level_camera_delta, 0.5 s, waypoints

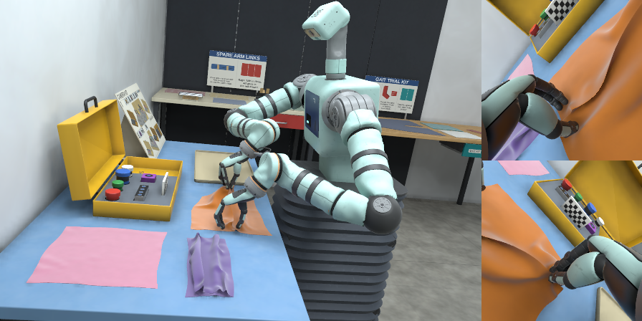R 6 428 1197, 0 100 0, -100 0 -8, 0, tips 14 32 105, 19 41 105, 4 40 105. L 23 476 1016, 0 100 0, 100 0 7, 30, tips 13 -18 104, 18 -60 105, 4 -60 105. Base. Camera 488, 3 28 96, 99 -11 0

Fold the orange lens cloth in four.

R500500500t501523490i496485493m500494497 L500502500500500500485t500492500i500508500m500508500 B500500500
